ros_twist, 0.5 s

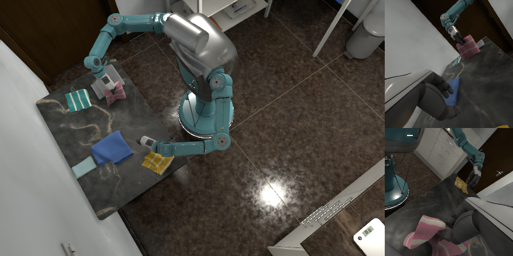R 560 -204 888, 0 -12 -99, 0 99 -12, 2, tips 14 32 125, 21 48 125, 4 50 125. L 586 192 852, 17 -29 -94, -47 82 -34, 31, tips 15 -24 125, 21 -69 126, 4 -70 125. Base. Camera 637 798 2409, -19 -31 -93, -81 58 -3

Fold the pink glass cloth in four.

right_twist: {linear: {x: 0.000, y: 0.051, z: -0.033}, angular: {x: -0.20, y: 0.00, z: -0.01}}
right_gripper: {position: 0.000}
right_thumb: {thumb_x: 0.000, thumb_y: 0.000, thumb_z: 0.000}
right_index: {index_x: 0.000, index_y: 0.000, index_z: 0.000}
right_middle: {middle_x: 0.000, middle_y: 0.000, middle_z: 0.000}
left_twist: {linear: {x: 0.000, y: 0.000, z: 0.000}, angular: {x: 0.00, y: 0.00, z: 0.00}}
left_gripper: {position: 0.030}
left_thumb: {thumb_x: 0.000, thumb_y: 0.000, thumb_z: 0.000}
left_index: {index_x: 0.000, index_y: 0.000, index_z: 0.000}
left_middle: {middle_x: 0.000, middle_y: 0.000, middle_z: 0.000}
cmd_vel: {linear: {x: 0.000, y: 0.000}, angular: {z: 0.000}}
